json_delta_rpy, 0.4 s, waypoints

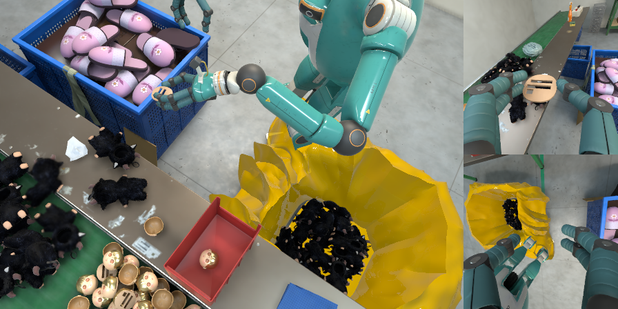R 524 86 1077, -9 30 -95, 68 -68 -28, 60, tips 0 -39 145, 12 38 147, -12 38 146. L 634 302 1059, 90 -24 -35, -33 -92 -22, 44, tips 0 31 146, 12 -28 146, -12 -32 147. Camera 616 922 1824, -14 -47 -87, -98 18 6

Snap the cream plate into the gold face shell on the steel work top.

{"right": {"position": {"x": 0.6, "y": -2.9, "z": -0.2}, "rotation": {"roll": 0.2, "pitch": 0.1, "yaw": 0.0}, "thumb": {"thumb_x": 0.0, "thumb_y": 0.1, "thumb_z": 0.0}, "index": {"index_x": 0.0, "index_y": 0.2, "index_z": 0.0}, "middle": {"middle_x": 0.0, "middle_y": -0.2, "middle_z": 0.0}}, "left": {"position": {"x": 43.6, "y": 77.8, "z": -21.2}, "rotation": {"roll": -3.4, "pitch": -2.5, "yaw": 16.8}, "grip": 0.21, "thumb": {"thumb_x": 0.0, "thumb_y": -5.2, "thumb_z": -1.3}, "index": {"index_x": 0.0, "index_y": 2.4, "index_z": -0.2}, "middle": {"middle_x": 0.0, "middle_y": 5.7, "middle_z": -1.1}}}
